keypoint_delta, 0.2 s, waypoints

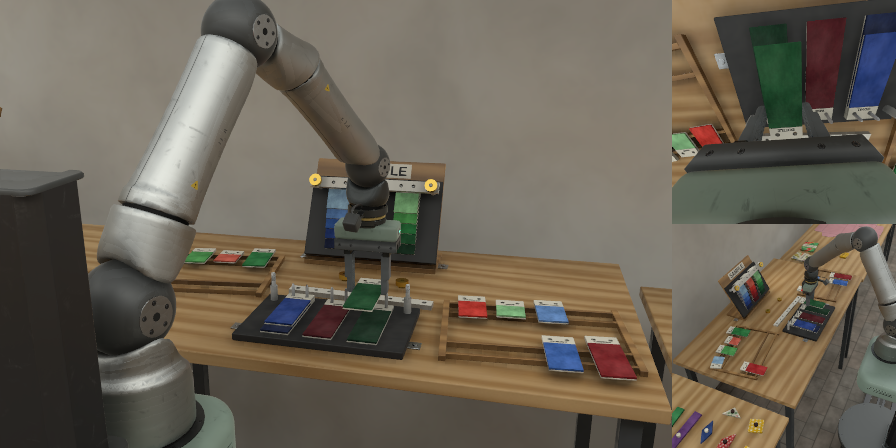R 53 456 1156, 0 100 0, -97 0 26, 51. Base. Camera 533, 0 28 96, 100 1 0

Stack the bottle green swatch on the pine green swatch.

R509502495497500500506500498 B500500500
